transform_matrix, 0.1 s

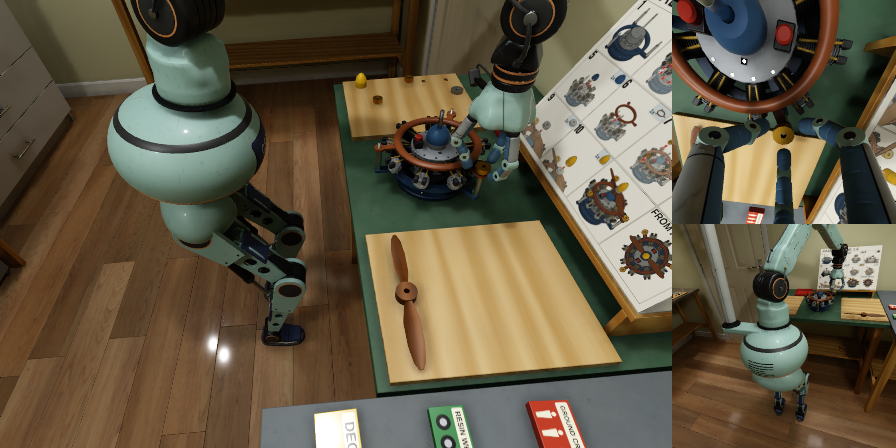R 478 -266 910, 0 0 -100, 94 -33 0, 39, tips 0 -27 146, 23 14 146, -24 14 147. Base. Camera 194 -765 1342, 3 67 -74, 100 -8 -4
matrix: 0.330 0.944 -0.003 0.478 0.944 -0.330 0.005 -0.266 0.004 -0.004 -1.000 0.910; gripper: 0.039; thumb: 0.000 -0.027 0.146; index: 0.023 0.014 0.146; middle: -0.024 0.014 0.147
base: 0.000 0.000 0.000

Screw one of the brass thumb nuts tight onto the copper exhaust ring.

matrix: -0.170 0.985 -0.004 0.478 0.985 0.170 0.003 -0.266 0.004 -0.003 -1.000 0.910; index: 0.024 0.014 0.146; middle: -0.024 0.014 0.146
